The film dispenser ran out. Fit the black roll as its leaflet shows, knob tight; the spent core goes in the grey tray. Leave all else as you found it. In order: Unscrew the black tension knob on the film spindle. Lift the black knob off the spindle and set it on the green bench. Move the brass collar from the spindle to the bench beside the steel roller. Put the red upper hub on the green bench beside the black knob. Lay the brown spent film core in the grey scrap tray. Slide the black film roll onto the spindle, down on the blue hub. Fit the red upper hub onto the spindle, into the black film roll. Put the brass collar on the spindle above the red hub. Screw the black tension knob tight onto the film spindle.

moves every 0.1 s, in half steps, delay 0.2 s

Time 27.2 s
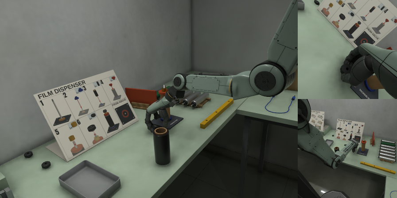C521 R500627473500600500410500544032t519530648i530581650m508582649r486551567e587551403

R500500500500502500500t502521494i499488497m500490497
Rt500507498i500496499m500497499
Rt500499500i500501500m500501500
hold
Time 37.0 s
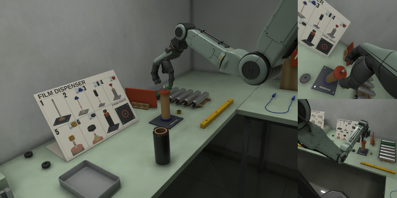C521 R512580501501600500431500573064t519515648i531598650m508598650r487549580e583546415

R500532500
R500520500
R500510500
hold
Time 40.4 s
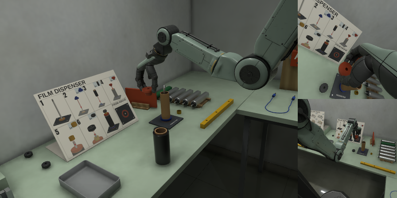C521 R492581482500600500433501574049t519522648i531590650m509591650r487551568e577547408

R467590471499506502500
R472592477499504502500
R479594484502504501500
R488590490
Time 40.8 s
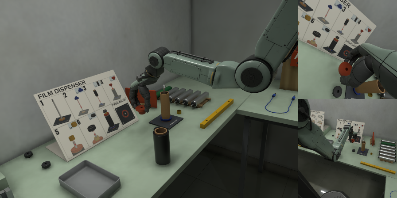C521 R483601474501600499436501577049t519522648i531590650m509591650r487551568e575547404

R494580494
R498558499
R500536500
R500522500
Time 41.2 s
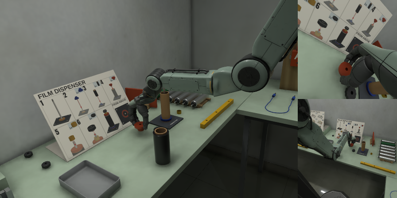C521 R481618472501600500437501578049t519522648i531590650m509591650r487551568e573546404

R502516501
Rt504532492r500501499
hold
hold
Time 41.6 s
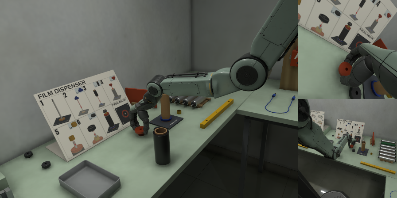C521 R480624472500600500437500578049t519522648i531590650m509591650r487551568e572546404

Rt502524495i498488498m499488497
R500500500500498500500t500508499i499496499m500496499
Rt499500500i500501500m500501500
Rt500499500
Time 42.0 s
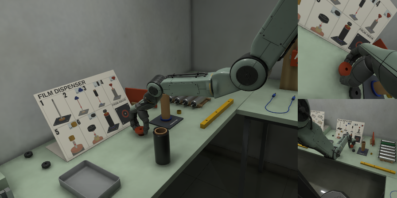C521 R480624472500600500437500577049t520522648i531590650m508591650r487552567e572546404

Ri500501500m500501500
Rt500500499m500501500
Rt500498500i500503500m500503500
R500494500t500494500i500506500m500506500r500498504
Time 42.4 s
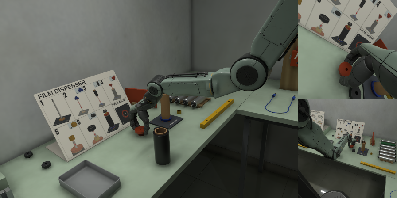C521 R480624472500600500436500577053t520520649i531592650m508593650r487552567e572546404

R500480500m500505500r500497507
R502462501t500497500i500502500m500501500r500497508
R507438507498500503500r500499507
R514418514493500507500t500501500r500500505
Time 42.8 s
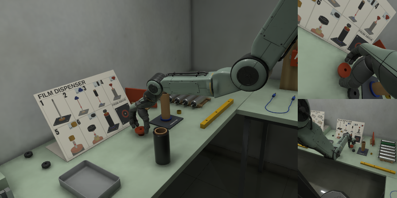C521 R480621472500600500436500577064t519515648i531597650m508598650r487549572e572546404

R522406522490502512500r500500504
R527404528487502513500
R535406535486500514500
R540412541483500518500
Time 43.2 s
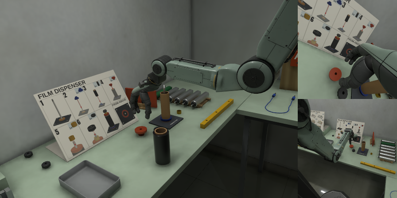C521 R484603476493600495437499578062t519515648i531597650m508597650r487548579e577548404

R552422549482500519500
R562432558481496521500
R571450566480494523500
R576466570480494523500
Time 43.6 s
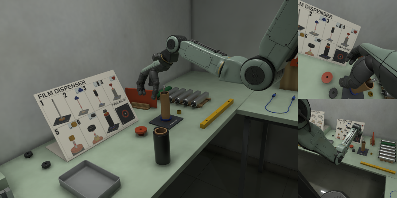C521 R492586483481597485437500578062t519515648i531597650m508597650r487548580e582548408

R580486572478494522500
R578504574478496522500
R570524568481498521500
R560538559483498518500
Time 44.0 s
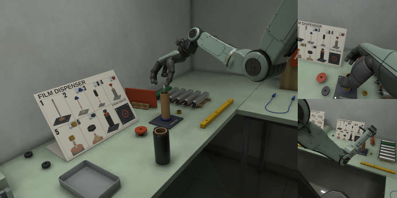C521 R508578497466589469433500574062t519515648i531597650m508597650r487548580e588545420

R546548547487498513500
R529552532491500511500
R508556510493500507500
R489560491495500504500
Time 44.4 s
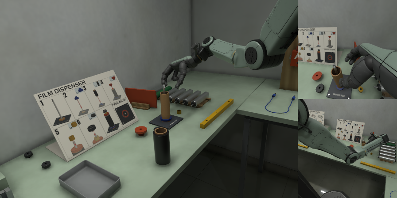C521 R522586511454577456431500573062t519515648i531597650m508597650r487548580e594540432

R476560475
R466558468
R466550468
R474540473
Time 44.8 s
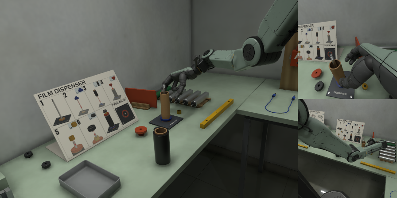C521 R519599508451574453431500572062t519515648i531597650m508597650r487548580e593538436

R483530482
R489520488
R493510493
hold
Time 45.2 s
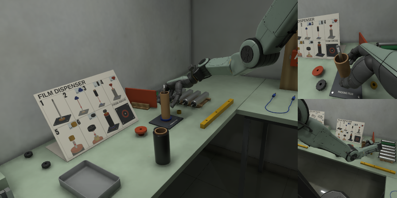C521 R513608503452574454431500573062t519516648i531597650m508597650r487548580e590538434

hold
Rt500501500i499499500m500499500
Rt500504500i499496500m500496500
R500500500t500508500i500492500m500493500
Rt500510500i500490500m500490500
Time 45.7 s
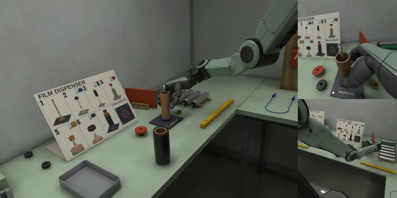C521 R513609502452574454431500573061t519516648i531596650m508596650r487548580e590539433

Rt500511500i500489500m500489500
Rt500510500i500489500m500489500
Rt500497500i500499500m500499500
Rt500504499i500499499m500499499r500500499
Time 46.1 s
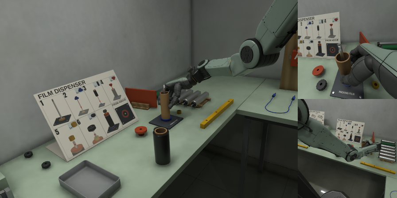C521 R512609502452574454431500573042t520525649i531586650m508586650r487548580e590539433

Rt501513497i499497498m499496497r500500497
Rt502520495i499493498m499492497r500500496
Rt502518496i499492498r500500496
R500486500t501518497i499490499m500491498r500500497
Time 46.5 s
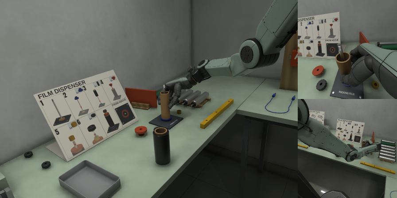C521 R512609502452574454431500573039t520526648i531584649m508584649r487548578e590539433

R500466500r500500497
R500444500i499490498r500501497
R501428498m500491497r500501497
R501422498t502518496r500501497
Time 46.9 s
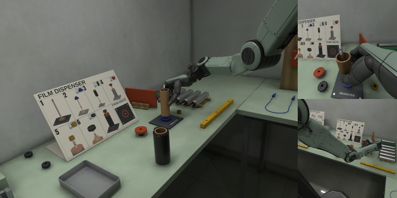C521 R512603502452575454431500573038t519527649i531584650m508584650r487548573e590540432

R500420500
R500420500i499492498r500501497
R499420502
R499420502
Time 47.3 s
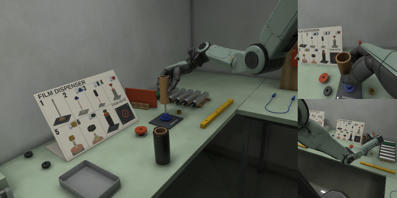C521 R513586502452575455432500573038t519527649i531583650m508584650r487550570e592542428

R500418500r500502499
R500426500
R500436500
R494448491502496497500
